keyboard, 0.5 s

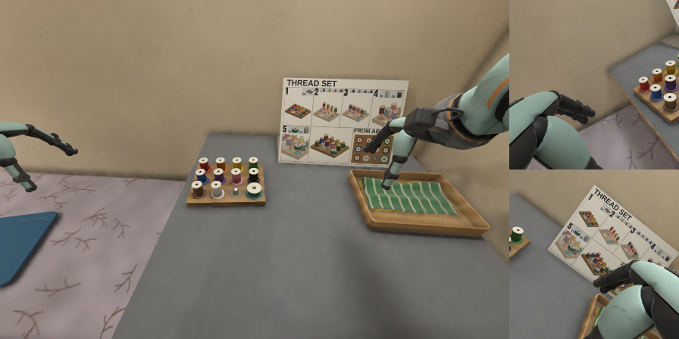R 220 224 267, -17 99 3, 16 -1 99, 81, tips 13 -11 103, 18 87 105, 3 90 106. L -367 230 267, 33 94 1, 4 0 -100, 81, tips 13 11 103, 18 -87 105, 3 -90 106. Base. Head 0 28. Camera 478, 0 67 75, 100 0 0

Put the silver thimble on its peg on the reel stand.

R> d1 f1 L> f1 w1
